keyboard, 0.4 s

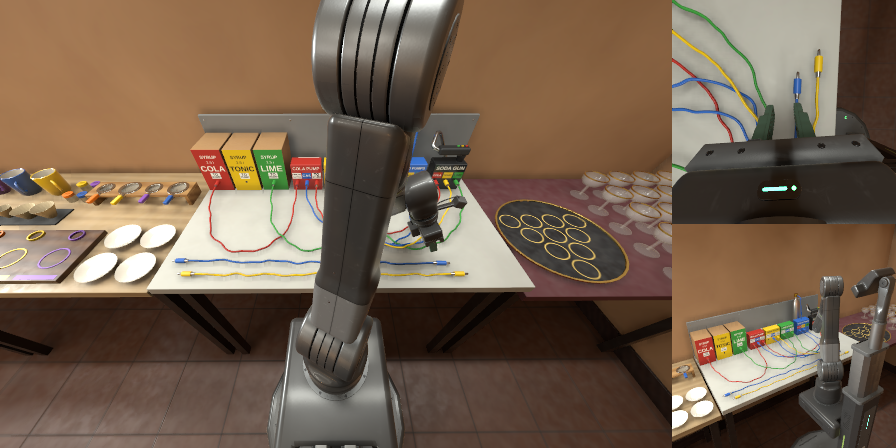R 283 521 427, 42 91 5, 10 1 -100, 27. Base. Head 0 46. Camera 600, 0 72 70, 100 0 0

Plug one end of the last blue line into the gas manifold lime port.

> d12 f5 s19 e5
